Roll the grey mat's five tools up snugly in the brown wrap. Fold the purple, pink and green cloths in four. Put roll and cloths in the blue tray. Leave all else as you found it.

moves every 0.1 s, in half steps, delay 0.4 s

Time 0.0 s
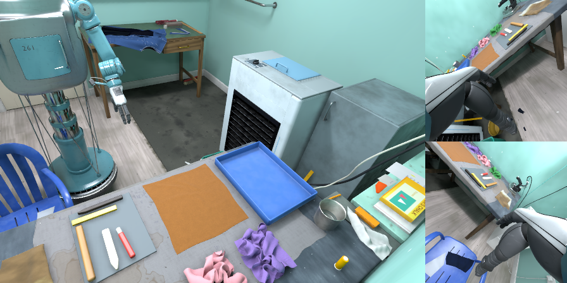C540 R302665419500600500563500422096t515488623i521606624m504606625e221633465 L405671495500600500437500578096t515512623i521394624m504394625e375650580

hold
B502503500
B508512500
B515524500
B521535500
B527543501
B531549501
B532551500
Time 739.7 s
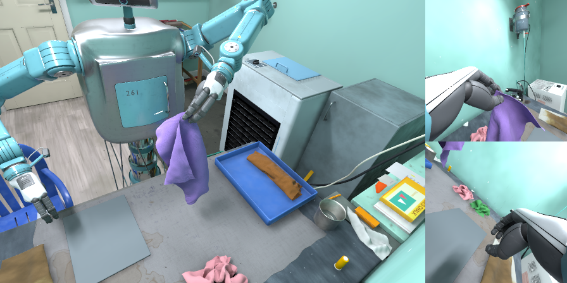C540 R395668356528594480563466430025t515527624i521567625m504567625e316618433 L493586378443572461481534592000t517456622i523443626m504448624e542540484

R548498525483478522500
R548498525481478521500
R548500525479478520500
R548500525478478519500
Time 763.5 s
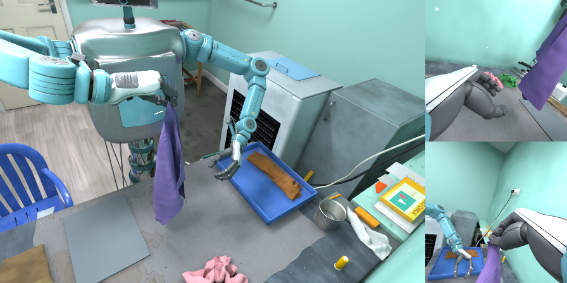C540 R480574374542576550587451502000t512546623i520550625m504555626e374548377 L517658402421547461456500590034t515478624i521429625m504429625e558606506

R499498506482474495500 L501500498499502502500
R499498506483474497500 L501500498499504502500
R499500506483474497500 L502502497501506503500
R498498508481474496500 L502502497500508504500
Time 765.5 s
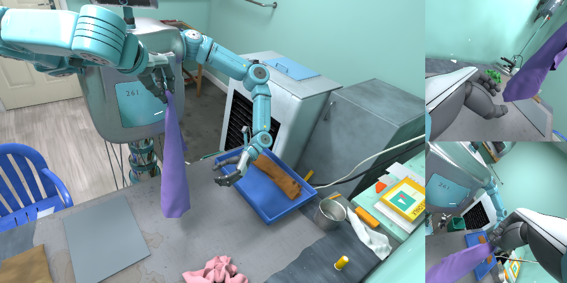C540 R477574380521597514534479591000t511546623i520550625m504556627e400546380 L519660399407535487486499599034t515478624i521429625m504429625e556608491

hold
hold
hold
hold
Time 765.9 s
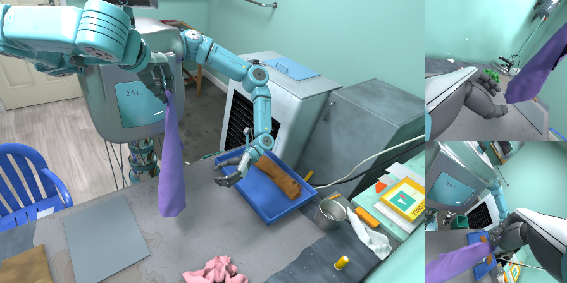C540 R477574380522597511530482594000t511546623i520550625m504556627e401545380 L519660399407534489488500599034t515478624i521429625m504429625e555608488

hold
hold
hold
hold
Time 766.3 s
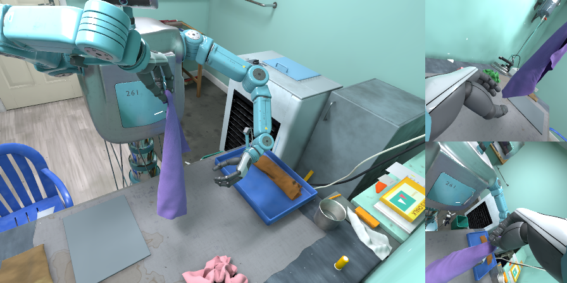C540 R476574380522597512530482594000t511546623i520550625m504556627e401546380 L519660399407534489488500599034t515478624i521429625m504429625e555608488

hold
hold
hold
hold
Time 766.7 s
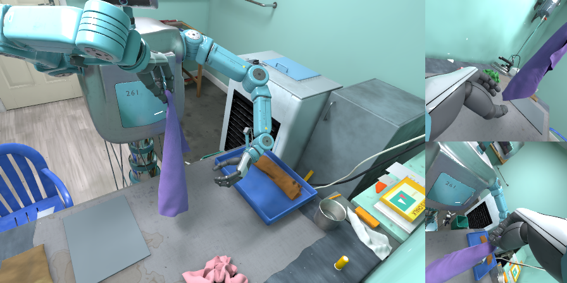C540 R476574380522597512530482594000t511546623i520550625m504556627e401546380 L519660399407534489488500599034t515478624i521429625m504429625e555608488

hold
hold
hold
hold
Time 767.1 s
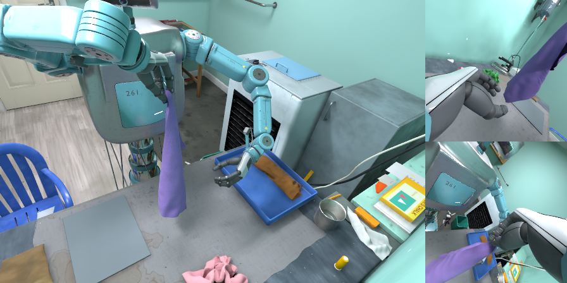C540 R476574380522597512530482594000t511546623i520550625m504556627e401546380 L519660399407534489488500599034t515478624i521429625m504429625e555608488

hold
hold
hold
hold
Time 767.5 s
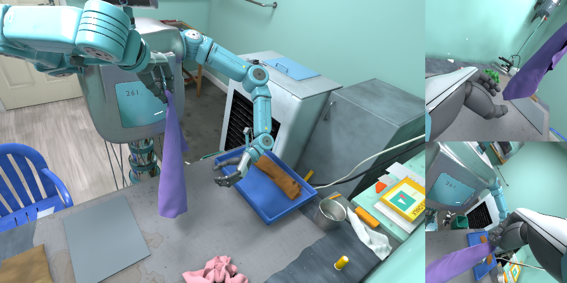C540 R476574380522597512530482594000t511546623i520550625m504556627e401546380 L519660399407534489488500599034t515478624i521429625m504429625e555608488

hold
hold
hold
hold
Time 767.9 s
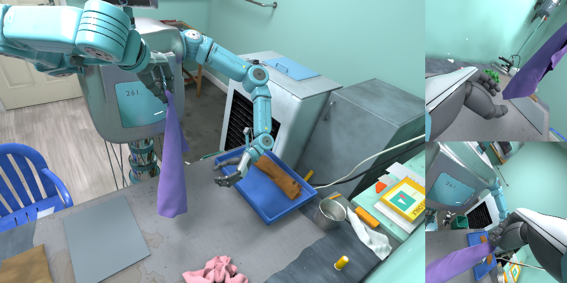C540 R476574380522597512530482594000t511546623i520550625m504556627e401546380 L519660399407534489488500599034t515478624i521429625m504429625e555608488

hold
hold
R500500500502504501500
R501500498505510503500
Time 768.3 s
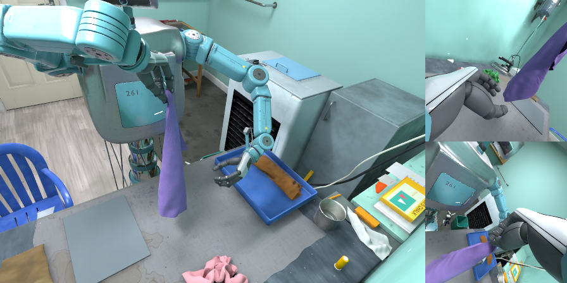C540 R476574380522597512530482594000t511546623i520550625m504556627e401546380 L519660399407534489488500599034t515478624i521429625m504429625e555608488

R502500497509514505500
R502500497512518507500
R502500497514520508500
R502500497515520506500
R502500497513520505500
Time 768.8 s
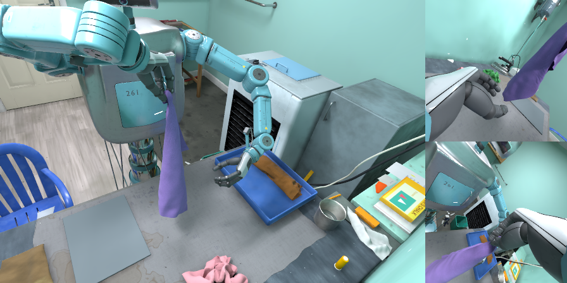C540 R476574380521597512533481592000t511546623i520550625m504556627e401546380 L519660399407534489488500599034t515478624i521429625m504429625e555608488

R500500496513522505500e483496497
R502500497516522504500
R502500497516520504500
R500500496515520502500
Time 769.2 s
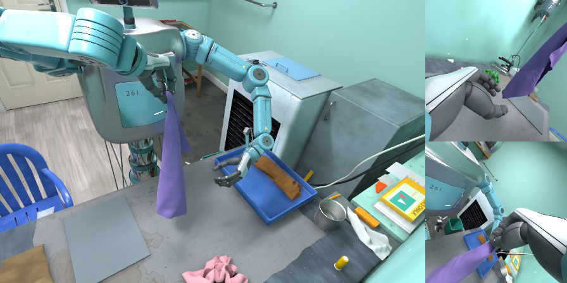C540 R477574379519596519546474585000t511546623i520550625m504555627e399546379 L519660399407534489488500599034t515478624i521429625m504429625e555608488

R500500496515520502500
R500500496515520502500
R500502496515520502500
R500502496516520500500
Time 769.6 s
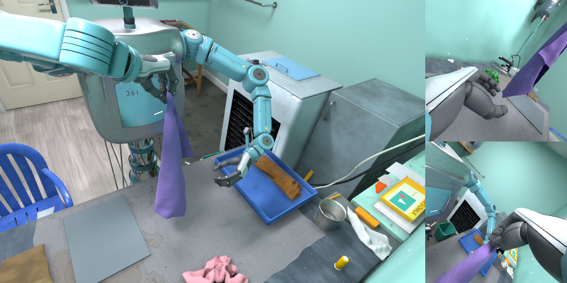C540 R477574379519595526558468575000t511546623i520550625m504555627e395546378 L519660399407534489488500599034t515478624i521429625m504429625e555608488

R499500497517520498500
R499500497517520498500
R500500496515518497500
R500502496511514497500
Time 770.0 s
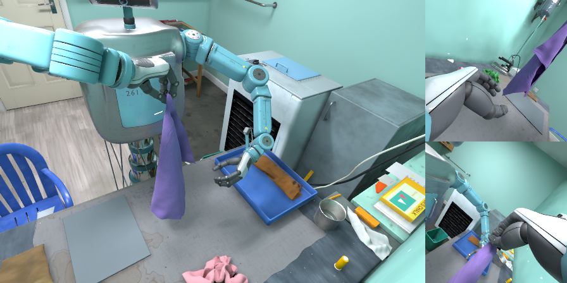C540 R477574378522591534570461560000t512546623i520550625m504555627e390547377 L519660399407534489488500599034t515478624i521429625m504429625e555608488

R499502497508510498500
R500500500504506500500
hold
hold
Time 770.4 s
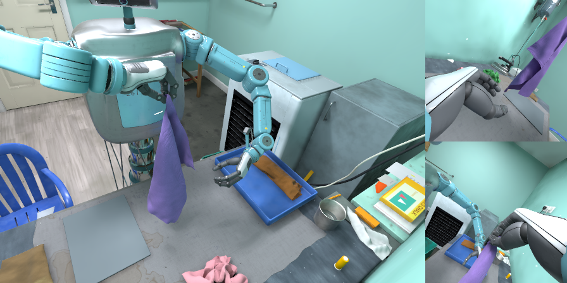C540 R478574378528587541577454544000t512545623i520550625m504555627e384549376 L519660399407534489488500599034t515478624i521429625m504429625e555608488

hold
hold
hold
hold
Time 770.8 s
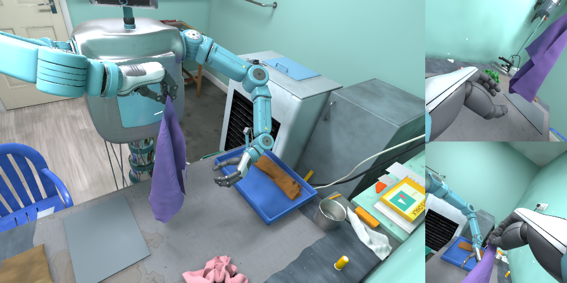C540 R478574377531585543579452538000t512545623i520550625m504555627e382549376 L519660399407534489488500599034t515478624i521429625m504429625e555608488

hold
hold
hold
hold
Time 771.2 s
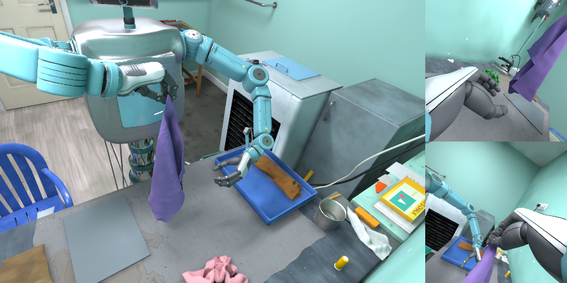C540 R478574377531585543579452539000t512545623i520550625m504555627e382549376 L519660399407534489488500599034t515478624i521429625m504429625e555608488

hold
hold
hold
hold
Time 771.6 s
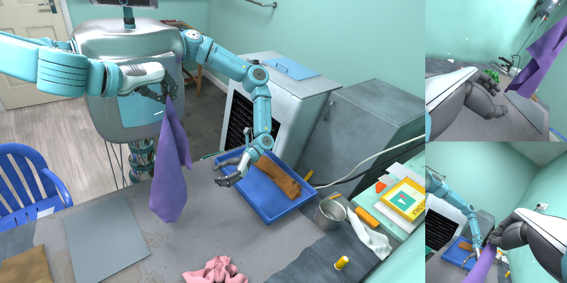C540 R478574377531585543579452539000t512545623i520550625m504555627e382549376 L519660399407534489488500599034t515478624i521429625m504429625e555608488

hold
hold
hold
hold
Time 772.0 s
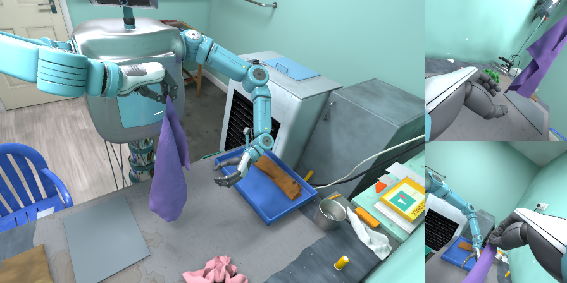C540 R478574377531585543579452539000t512545623i520550625m504555627e382549376 L519660399407534489488500599034t515478624i521429625m504429625e555608488

hold
hold
hold
hold
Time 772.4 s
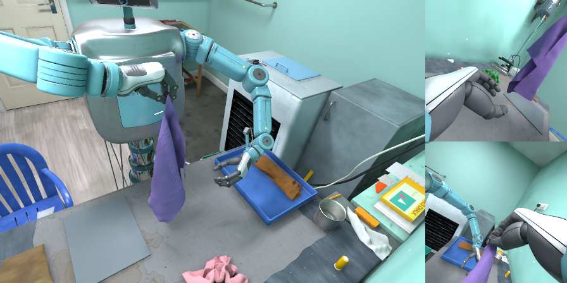C540 R478574377531585543579452539000t512545623i520550625m504555627e382549376 L519660399407534489488500599034t515478624i521429625m504429625e555608488

hold
hold
hold
hold
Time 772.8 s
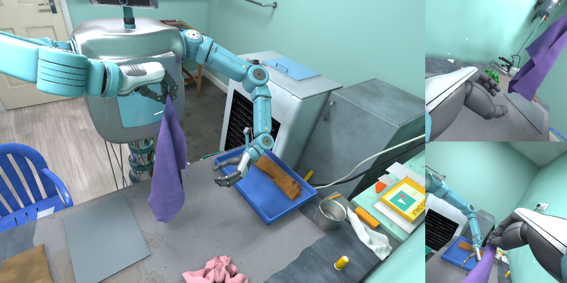C540 R478574377531585543579452539000t512545623i520550625m504555627e382549376 L519660399407534489488500599034t515478624i521429625m504429625e555608488

hold
hold
hold
hold
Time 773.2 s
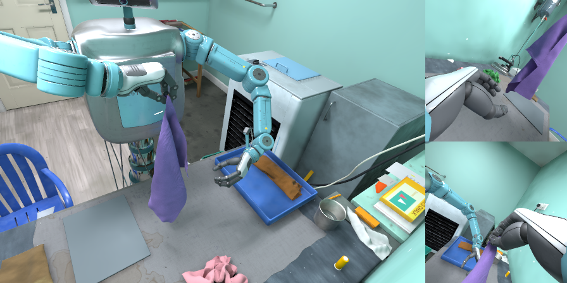C540 R478574377531585543579452539000t512545623i520550625m504555627e382549376 L519660399407534489488500599034t515478624i521429625m504429625e555608488

hold
hold
hold
hold
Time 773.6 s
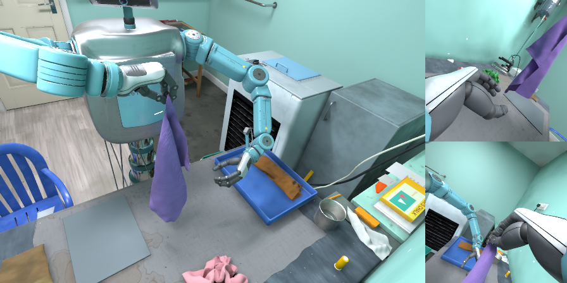C540 R478574377531585543579452539000t512545623i520550625m504555627e382549376 L519660399407534489488500599034t515478624i521429625m504429625e555608488

hold
hold
hold
hold
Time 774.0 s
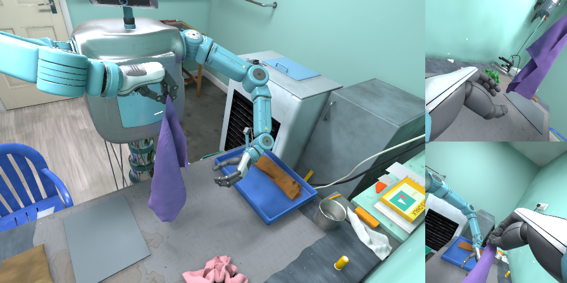C540 R478574377531585543579452539000t512545623i520550625m504555627e382549376 L519660399407534489488500599034t515478624i521429625m504429625e555608488

hold
R501500503500496500500 L501500498500502500500
R503500506500490500500 L499498497499504502500
R507500508500486500500 L497498496501506503500
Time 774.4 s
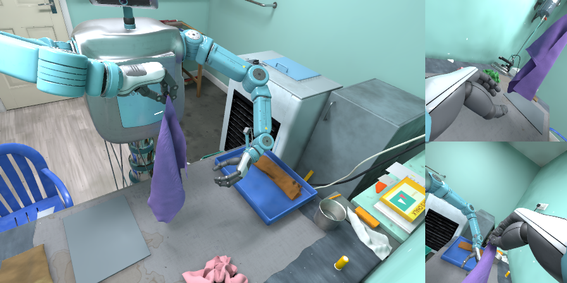C540 R478574377531585543579452539000t512545623i520550625m504555627e382549376 L519660399407534489488500599034t515478624i521429625m504429625e555608488

R508500509500482500500 L497498496500508504500
R509500512500480500500 L498498495500508504500
R508500514500478500500 L498498495500508504500
R508500514500478500500 L497496496500510504500
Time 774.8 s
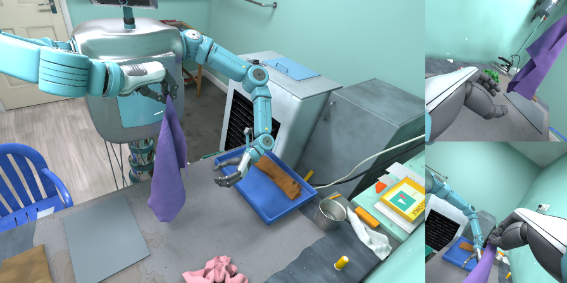C540 R478574378529585544577452541000t512545623i520550625m504555627e384550376 L519659399406534490489500599034t515478624i521429625m504429625e555608488

R508500514500478500500 L497496496500510504500
R510500515500478500500 L497496494500510504500
R510500515500478500500 L498498495500508504500
R508500514500478500500 L497498496500508504500
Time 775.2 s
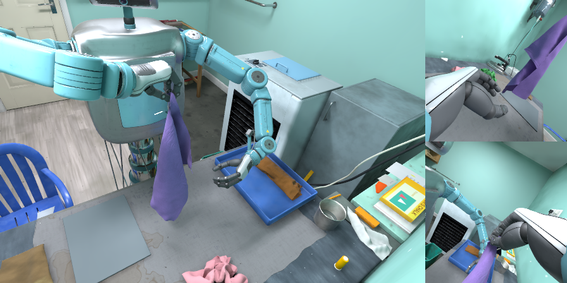C540 R479574381523585548571452552000t512545623i520550625m504555627e391551375 L519659398405531496495500600034t515478624i521429625m504429625e553609484

R508500514502480501500 L497498496500510504500
R508500514500480500500 L497496494501510503500
R509500512500478500500 L497496494501508503500
R509500512500478500500 L498496495500508504500
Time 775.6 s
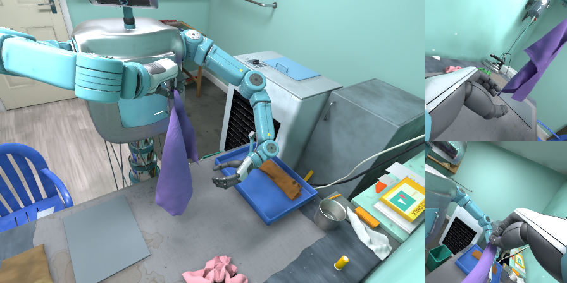C540 R481574384515585550561452563000t511546623i520550625m504555627e401554376 L518658397404528502502500600034t515478624i521429625m504429625e551610479

R510500515500478500500 L497498496500510504500
R508500514500480500500 L497498496502510505500
R508502514500480500500 L497498496502508505500
R508500511500484500500 L497498496501506503500
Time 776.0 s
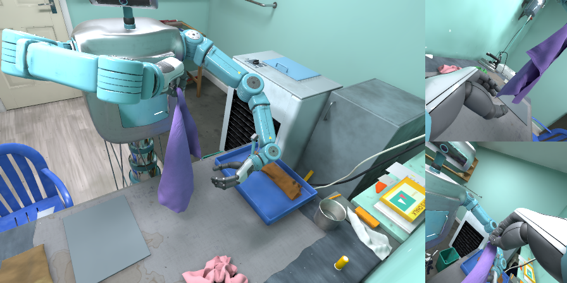C540 R482574386508585552553452570000t511546623i520549625m504555627e411556378 L517657396404526508508500600034t515478624i521429625m504429625e548612474

R505500507500488500500 L497498496499504502500
R503500504
R499500502
hold
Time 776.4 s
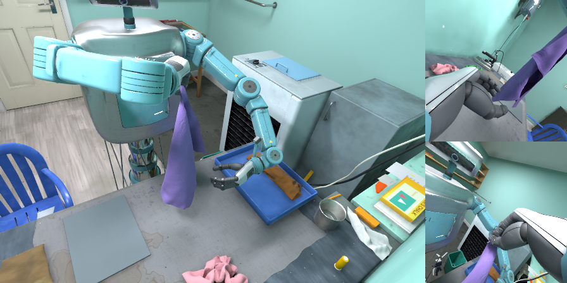C540 R484574389499585553540452578000t511546623i520549625m504555627e422560383 L517657396404522515516500599034t515478624i521429625m504429625e544614469

hold
hold
hold
hold
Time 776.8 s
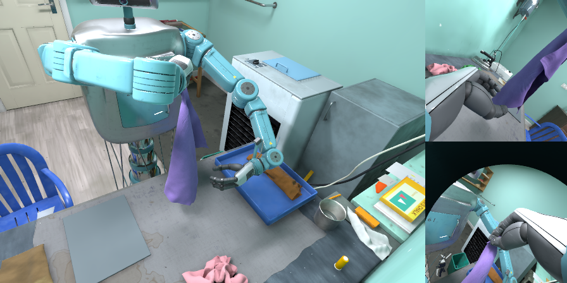C540 R485574390497585553535452580000t511546623i520549624m504555627e428561386 L517656395404521517517500598034t515478624i521429625m504429625e543614467

hold
hold
hold
hold
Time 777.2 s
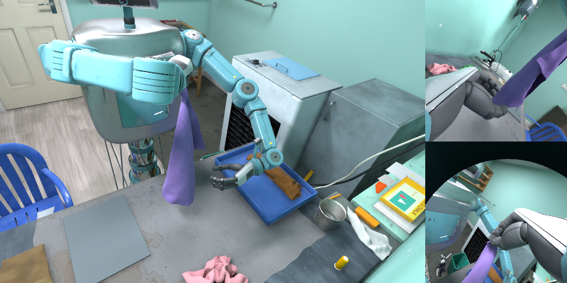C540 R485574390497585553536452580000t511546623i520549624m504555627e427561385 L517656395404521517517500599034t515478624i521429625m504429625e543614467

hold
hold
hold
hold
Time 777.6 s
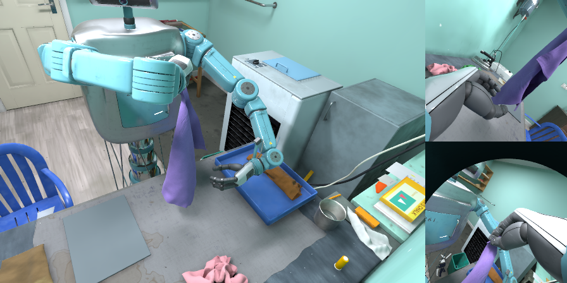C540 R485574390497585553536452580000t511546623i520549624m504555627e427561385 L517656395404521517517500599034t515478624i521429625m504429625e543614467

hold
hold
hold
hold
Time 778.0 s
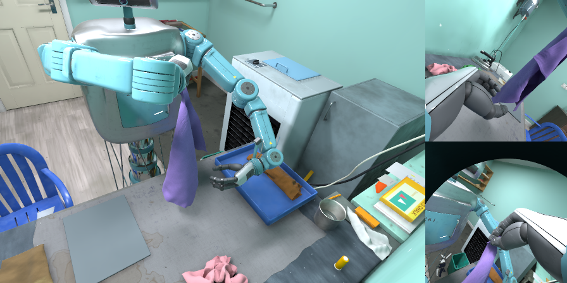C540 R485574390497585553536452580000t511546623i520549624m504555627e427561385 L517656395404521517517500599034t515478624i521429625m504429625e543614467

hold
hold
hold
hold
